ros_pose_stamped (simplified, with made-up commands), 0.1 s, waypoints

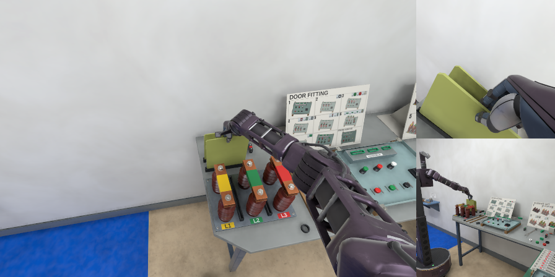R 644 -171 208, -3 0 -100, 100 3 -3, 0, tips 13 32 104, 20 43 105, 6 43 105, -8 34 49, -18 33 44. Base. Head -9 49. Camera 130 -14 821, 65 -10 -75, -15 -99 0
pose: {position: {x: 0.6437, y: -0.1711, z: 0.2078}, orientation: {x: -0.696, y: -0.718, z: 0.008, w: 0.011}}
gripper: {position: 0.0000}
thumb: {thumb_x: 0.0132, thumb_y: 0.0323, thumb_z: 0.1038}
index: {index_x: 0.0202, index_y: 0.0428, index_z: 0.1054}
middle: {middle_x: 0.0060, middle_y: 0.0431, middle_z: 0.1046}
ring: {ring_x: -0.0080, ring_y: 0.0344, ring_z: 0.0486}
little: {little_x: -0.0176, little_y: 0.0328, little_z: 0.0443}
base: {forward: 0.0000, left: 0.0000, turn_left: 0.000}
head: {pan: -0.151, tilt: 0.852}

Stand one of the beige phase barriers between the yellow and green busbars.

pose: {position: {x: 0.6436, y: -0.1717, z: 0.2550}, orientation: {x: -0.696, y: -0.718, z: 0.008, w: 0.012}}
thumb: {thumb_x: 0.0174, thumb_y: 0.0623, thumb_z: 0.0868}
index: {index_x: 0.0155, index_y: 0.0260, index_z: 0.0973}
middle: {middle_x: 0.0034, middle_y: 0.0297, middle_z: 0.0963}
ring: {ring_x: -0.0082, ring_y: 0.0337, ring_z: 0.0491}
little: {little_x: -0.0172, little_y: 0.0328, little_z: 0.0443}
base: {forward: 0.0002, left: -0.0005, turn_left: 0.000}
head: {pan: -0.148, tilt: 0.852}
